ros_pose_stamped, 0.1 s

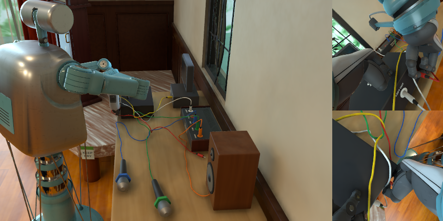R 452 32 36, 52 42 -74, -56 -49 -67, 0, tips 15 37 105, 19 56 108, 7 45 63. L 518 28 92, 2 -30 -95, -34 90 -28, 0, tips 21 -44 80, 17 -49 125, 7 -44 75. Base. Camera -547 -1258 862, 65 60 -46, 68 -73 1
right_pose: {position: {x: 0.4520, y: 0.0324, z: 0.0363}, orientation: {x: -0.849, y: 0.387, z: -0.159, w: 0.322}}
right_gripper: {position: 0.0000}
right_thumb: {thumb_x: 0.0148, thumb_y: 0.0369, thumb_z: 0.1050}
right_index: {index_x: 0.0185, index_y: 0.0562, index_z: 0.1081}
right_middle: {middle_x: 0.0066, middle_y: 0.0447, middle_z: 0.0629}
left_pose: {position: {x: 0.5182, y: 0.0278, z: 0.0924}, orientation: {x: 0.171, y: -0.974, z: 0.149, w: 0.016}}
left_gripper: {position: 0.0000}
left_thumb: {thumb_x: 0.0209, thumb_y: -0.0441, thumb_z: 0.0804}
left_index: {index_x: 0.0170, index_y: -0.0492, index_z: 0.1248}
left_middle: {middle_x: 0.0065, middle_y: -0.0438, middle_z: 0.0748}
base: {forward: 0.0000, left: 0.0000, turn_left: 0.000}

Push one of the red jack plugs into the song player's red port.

right_pose: {position: {x: 0.4559, y: 0.0310, z: 0.0363}, orientation: {x: -0.849, y: 0.387, z: -0.163, w: 0.321}}
right_gripper: {position: 0.0001}
right_thumb: {thumb_x: 0.0205, thumb_y: 0.0578, thumb_z: 0.0915}
right_index: {index_x: 0.0236, index_y: 0.0347, index_z: 0.0920}
right_middle: {middle_x: 0.0066, middle_y: 0.0447, middle_z: 0.0628}
left_pose: {position: {x: 0.5160, y: 0.0288, z: 0.0793}, orientation: {x: 0.170, y: -0.976, z: 0.137, w: 0.023}}
left_thumb: {thumb_x: 0.0213, thumb_y: -0.0442, thumb_z: 0.0798}
left_index: {index_x: 0.0171, index_y: -0.0483, index_z: 0.1249}
left_middle: {middle_x: 0.0066, middle_y: -0.0438, middle_z: 0.0746}
base: {forward: 0.0002, left: -0.0001, turn_left: 0.000}
